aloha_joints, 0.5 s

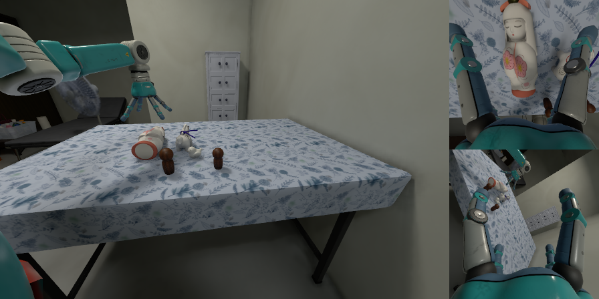R joints 31 42 -16 131 94 -45 54, 390 -73 325, 20 98 -7, 95 -18 25, 126, tips 0 -73 123, 72 0 123, 0 72 123, -72 0 123. L joints 36 70 -8 62 -115 100 -16, 456 655 136, 5 3 -100, 100 -5 4, 126, tips 0 92 112, 95 0 109, 0 -95 109, -95 0 109. Torso joints 364. Camera 151 55 269, 72 55 -42, 60 -80 0
[0.622, 1.223, -0.145, 1.079, -2.012, 1.741, -0.284, 1.00, 0.000, 0.092, 0.112, 0.095, 0.000, 0.109, 0.000, -0.095, 0.109, -0.095, 0.000, 0.109, 0.542, 0.740, -0.271, 2.279, 1.633, -0.793, 0.946, 1.00, 0.000, -0.073, 0.123, 0.072, 0.000, 0.123, 0.000, 0.072, 0.123, -0.072, 0.000, 0.123, 0.364]

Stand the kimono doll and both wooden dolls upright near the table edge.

[0.559, 1.137, -0.194, 0.974, -2.046, 1.567, -0.314, 1.00, 0.000, 0.091, 0.111, 0.099, 0.000, 0.105, 0.000, -0.099, 0.105, -0.099, 0.000, 0.104, 0.542, 0.740, -0.271, 2.278, 1.634, -0.793, 0.945, 1.00, 0.000, -0.073, 0.123, 0.072, 0.000, 0.123, 0.000, 0.072, 0.123, -0.072, 0.000, 0.123, 0.364]
